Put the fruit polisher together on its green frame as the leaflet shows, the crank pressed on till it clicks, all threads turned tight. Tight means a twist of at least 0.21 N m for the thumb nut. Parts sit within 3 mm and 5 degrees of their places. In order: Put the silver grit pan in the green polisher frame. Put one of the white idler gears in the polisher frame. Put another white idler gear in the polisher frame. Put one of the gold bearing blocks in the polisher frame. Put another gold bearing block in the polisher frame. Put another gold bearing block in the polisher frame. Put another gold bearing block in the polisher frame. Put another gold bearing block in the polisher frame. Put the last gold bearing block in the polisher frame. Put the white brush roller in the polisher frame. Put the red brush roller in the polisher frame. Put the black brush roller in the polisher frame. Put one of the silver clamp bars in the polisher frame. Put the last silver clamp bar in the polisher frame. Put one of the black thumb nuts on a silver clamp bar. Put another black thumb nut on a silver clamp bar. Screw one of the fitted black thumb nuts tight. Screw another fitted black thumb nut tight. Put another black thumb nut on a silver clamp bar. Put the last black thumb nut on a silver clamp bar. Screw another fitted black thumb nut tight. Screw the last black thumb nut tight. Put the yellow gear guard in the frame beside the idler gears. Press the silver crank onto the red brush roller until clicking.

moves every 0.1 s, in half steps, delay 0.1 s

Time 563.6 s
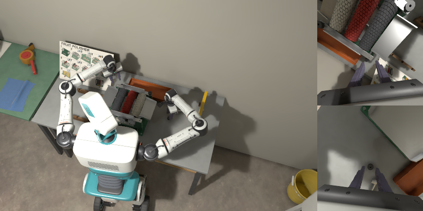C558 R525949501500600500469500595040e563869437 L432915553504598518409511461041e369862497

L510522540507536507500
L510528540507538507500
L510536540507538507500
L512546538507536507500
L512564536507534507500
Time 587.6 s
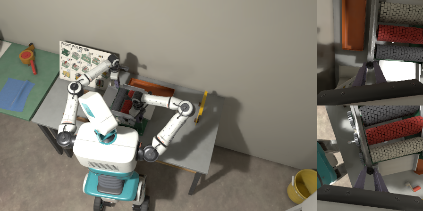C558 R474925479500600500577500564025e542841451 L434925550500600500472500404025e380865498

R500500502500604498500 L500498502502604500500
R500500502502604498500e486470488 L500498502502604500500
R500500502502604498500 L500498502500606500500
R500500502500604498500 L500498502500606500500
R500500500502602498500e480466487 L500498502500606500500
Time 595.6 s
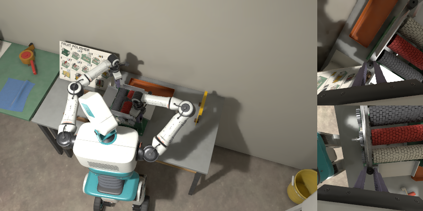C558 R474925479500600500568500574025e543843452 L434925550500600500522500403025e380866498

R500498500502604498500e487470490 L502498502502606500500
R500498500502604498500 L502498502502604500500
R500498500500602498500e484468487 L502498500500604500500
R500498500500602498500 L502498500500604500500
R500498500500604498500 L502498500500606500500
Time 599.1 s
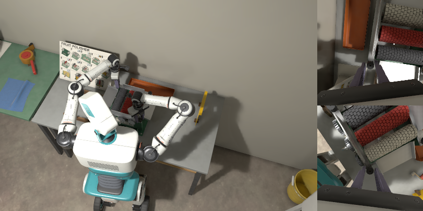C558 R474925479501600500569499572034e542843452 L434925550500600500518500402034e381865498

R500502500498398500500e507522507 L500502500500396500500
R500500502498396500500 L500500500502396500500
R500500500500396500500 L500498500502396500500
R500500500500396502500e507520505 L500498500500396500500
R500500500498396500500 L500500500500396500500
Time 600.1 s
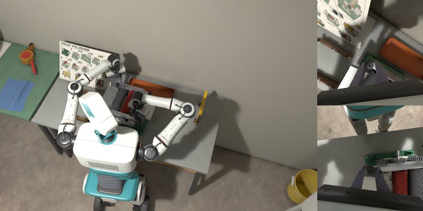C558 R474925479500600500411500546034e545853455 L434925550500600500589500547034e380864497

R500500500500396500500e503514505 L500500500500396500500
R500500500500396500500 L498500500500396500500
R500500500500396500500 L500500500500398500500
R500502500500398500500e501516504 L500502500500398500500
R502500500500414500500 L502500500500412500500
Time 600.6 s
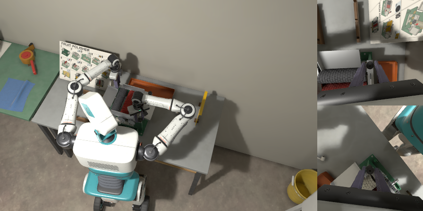C558 R474925479500600500413500451034e546859457 L434925550500600501511499599034e380862497

R500500500500452500500 L500498500500452500500
hold
hold
R500500500500502498466 L500500500500500500466
hold
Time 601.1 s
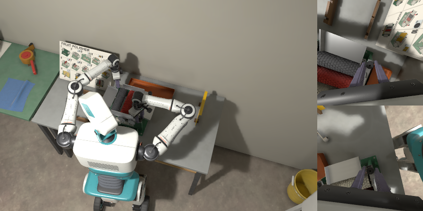C558 R474925479500600500431500427034e546860457 L434925550500600501480499598034e381862497

R500500500500500500500
hold
hold
hold
R500500500500516500500 L500502502500516500500
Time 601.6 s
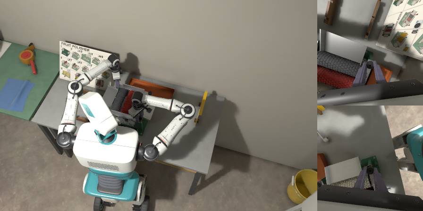C558 R474925479501600500431501427025e546860458 L434925550500600500480500598025e381862497

R500500500500556500500 L500502502500556500500
R500500500500590500500e501482494 L500500502500590500500
R500500500500602500500 L500500502500604500500
R500500500502604500500 L500500502500604500500
R500500500502604500500e499480492 L500500502500604502500
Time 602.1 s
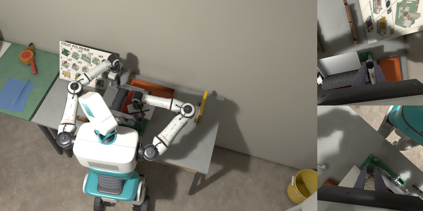C558 R474925479501600500400501496025e546857457 L434925550500600500553499585025e380863497

R500500500502604500500 L500500502500604502500
R500500500502602500500 L500500502500606500500
R500500500502602500500e495478493 L500500502500606500500
R500500500502604500500 L500500502500604502500
R500500500502604498500 L500500502500604502500
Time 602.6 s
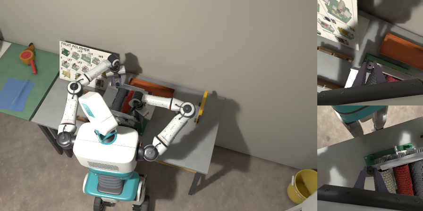C558 R474925479500600500441500581025e545851455 L434925550500600500600500503025e380864498

R500500500502604498500e495478493 L502500502500604502500
R500500500502604500500 L502500502500606502500
R500500500500604500500e493474491 L502500502500606500500
R500500500502604500500 L502500502500604500500
R500500500502604498500 L502500502502604500500
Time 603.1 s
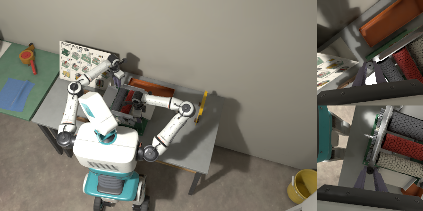C558 R474925479500600500535500594025e543845453 L434925550500600500558500418025e380865498

R500498500502602498500 L502500502502606500500
R500498502502602498500e489472490 L502500502502606500500
R500498502502604498500 L502500502502606500500
R500498502502604498500 L502500502502604500500
R500498502502604498500e486470490 L502500500502604500500
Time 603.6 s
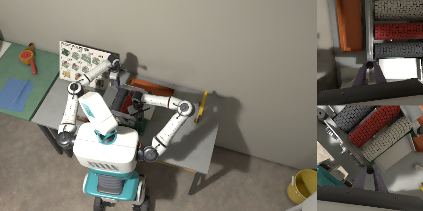C558 R474925479500600499597500524025e541840450 L434925550500600500464500407025e380866498

R500498502502604498500 L502500500500604500500
R500498502502604498500 L502500500500604500500
R502498502502604498500e478464484 L502500500500604500500
R502498502500604498500 L502500500500604500500
R502498502500604498500 L500500500500604500500
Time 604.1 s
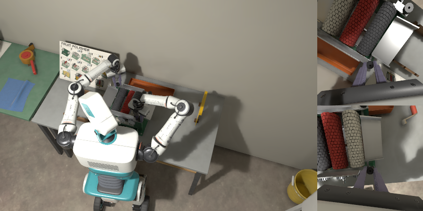C558 R474925479499600500573500432025e537831447 L434925550500600500402500479025e381867498

R502498500501602496500 L500500500500604500500
R502498500501602496500 L500500500500604500500
R502498500500588498500 L500500500500586500500
R502498500500548498500 L500500500500546500500
L500500500500514500500
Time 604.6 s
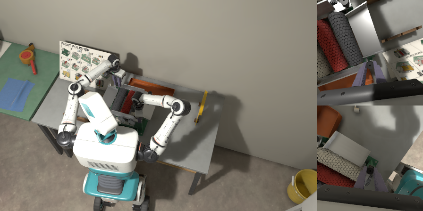C558 R474925479500600500503500400025e532825444 L434925550500600500416500554025e381867498

hold
hold
R502498500500500498510 L500500500500500500510
R502498500498500498509 L500500500500500500509
hold
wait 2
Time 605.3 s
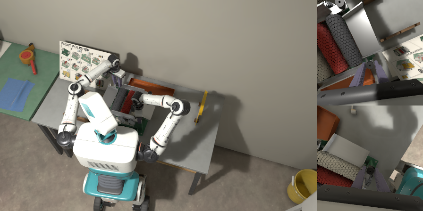C558 R474925479500600500503500400034e532825444 L434925550500600500417500555034e381867498

hold
R500500500500484500500e498500500 L500500500500484500500
R500500500500444500500 L500500500500444500500
R500500498500410500500 L500498500500410500500
R500502500500398500500 L500500500500398500500
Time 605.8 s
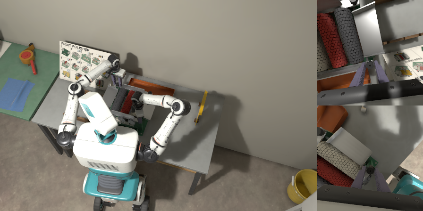C558 R474925479500600500540500408034e534828445 L434925550500600500402500520034e381867498

R500502500500396500500 L500500500500396500500
R500500500500396500500 L500500500500396500500
R500500500498396500500e514526512 L500500500500396500500
R500500500498396500500 L500500500500396500500
R500500500500396500500 L500500500500396498500e496490499
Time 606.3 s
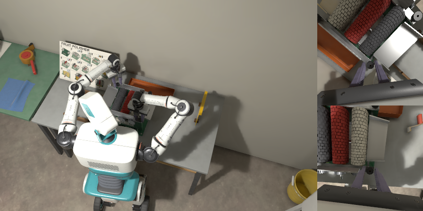C558 R474925479501600500598499482034e539836449 L434925550500600500429500430034e381867498

R500500500500398500500 L500500500502396498500
R500500500500398500500 L500500500502396500500
R500500500500396500500e511522508 L500500500500398500500
R500500500498396500500 L500500500500398500500
R498500500498396500500 L500500500500396498500
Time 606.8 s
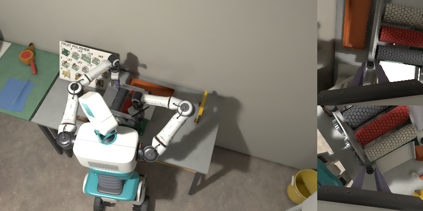C558 R474925479501600500569499572034e542843452 L434925550499600501519501402034e381865498

R500500500500396500500e507522507 L500500500500396498500
R500500500500398500500 L500500500500396500500
R500500500498398500500 L500500500500396500500
R500502500498396500500e505520507 L500500500500396500500
R500500500498396500500 L500500500500396500500
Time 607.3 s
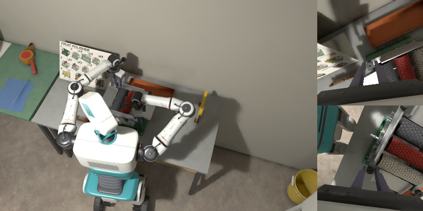C558 R474925479501600500489500599034e544848454 L434925550500600500588500453034e381865498

R500500500498396500500 L500500500500398500500
R500500500500396500500e505518507 L500500500500398500500
R500500500500398500500 L500500500500396500500
R500500500498398500500 L500498500502396500500
R500502500498396500500e503518505 L500500500502396500500
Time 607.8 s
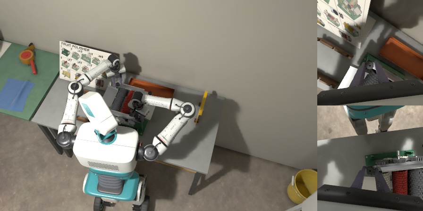C558 R474925479501600500411501546034e545853456 L434925550500600500588500547034e381864497

R500500500500412500500 L500500500500396500500
R500500500500452500500 L500500500500396500500
L500500500500398500500
R500500500 L500500500500398498500
L500500500500412498500
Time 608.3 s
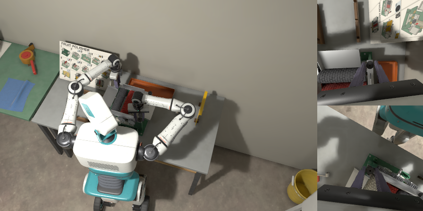C558 R474925479500600500400500497034e546857456 L434925550500600501501499600034e381863497

L500500500500452500500
hold
hold
R500500500500500500466 L500500500500500500466
hold
hold
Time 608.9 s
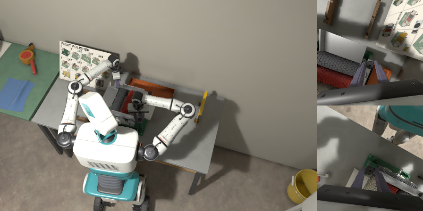C558 R474925479501600500400501497034e546857456 L434925550500600501480499598034e381862497

hold
hold
hold
R500500500500516500500 L500500502500516500500
R500500500500556500500 L500500502500556500500
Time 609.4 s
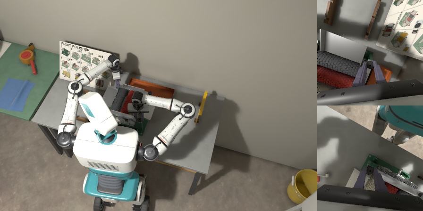C558 R474925479500600500400500497025e546857456 L434925550500600500480500598025e381862497

R500500500500588500500e497478493 L500500502500590500500
R500500500500600500500 L500500502500604500500
R500500500500602500500 L500500502500606500500
R500500500502602500500 L500500502500604500500
R500500500502602500500e493478493 L500500502500604500500
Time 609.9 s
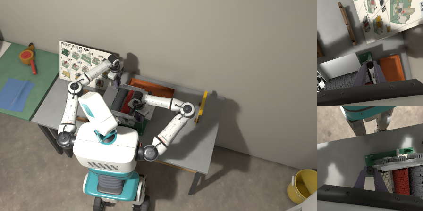C558 R474925479500600500425500567025e545853455 L434925550500600500553500584025e380863497

R500500500500602500500 L500500502500606500500
R500500500500602498500 L500500502500606500500
R500500500502602498500e493476493 L500500502500604502500
R500500500502602498500 L500500502500604502500
R500500500502602498500 L502500502500606502500
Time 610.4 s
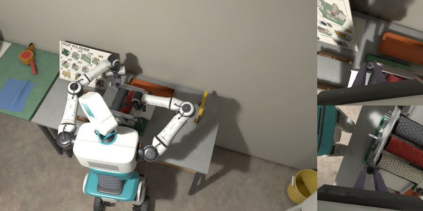C558 R474925479500600500513500599025e544847453 L434925550500600500600500503025e380865498

R500500500502602500500e491474490 L502500502500606502500
R500500500502602500500 L502500502500606500500
R500500500502602498500 L502500502500606500500
R500498500502602498500e487472490 L502500502502604500500
R500498500502602498500 L502500502502604500500
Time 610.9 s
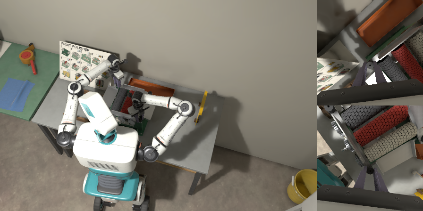C558 R474925479500600499589500546025e542841451 L434925550500600500558500418025e380866498

R500498500502602498500 L502500502500606500500
R500498500502586498500e484472489 L502500502500606500500
R500498500500548498500 L502500502502606500500
L502498500500604500500
L502498500500604500500
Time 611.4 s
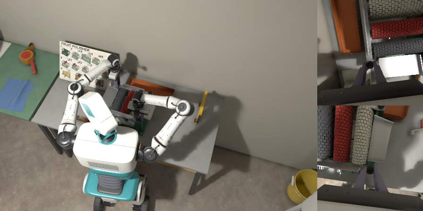C558 R474925479500600500595500469025e539835448 L434925550500600500464500407025e380866498

L502498500500604500500
L502498500500604500500
L502498500500604500500
L502498500500604500500
L500498500500604500500
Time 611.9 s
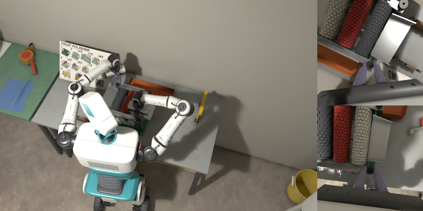C558 R474925479500600500595500469025e539835448 L434925550500600500402500478025e380867498

L500498500500604500500
L500498500500588500500
L500498500500548500500
hold
hold
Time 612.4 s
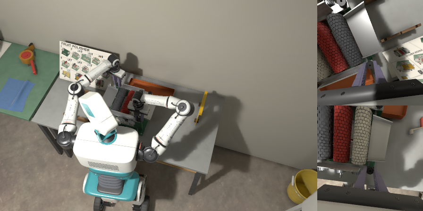C558 R474925479500600500595500469025e539835449 L434925550500600500416500554025e380868498

hold
hold
hold
R500496500 L500496500
hold
hold
L498496500500500500510
L498496500500500500509
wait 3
L500500498
